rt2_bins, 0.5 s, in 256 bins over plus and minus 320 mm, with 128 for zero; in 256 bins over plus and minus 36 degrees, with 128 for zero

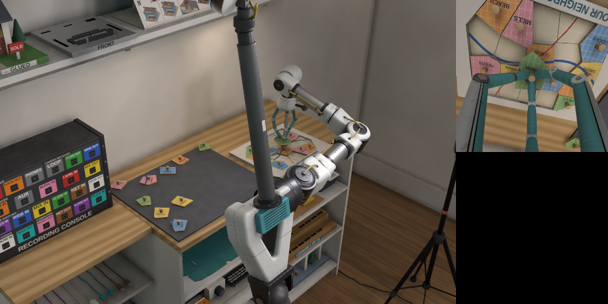R 475 -621 73, 7 1 -100, 25 97 2, 8, tips 0 -11 199, 9 6 199, -9 5 199. Base. Camera -839 1088 1332, 59 -61 -53, -72 -69 0

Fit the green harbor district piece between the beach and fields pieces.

0 121 95 125 128 127 137 255 128 128 128 128 128 128 128 128 128 128 128 128
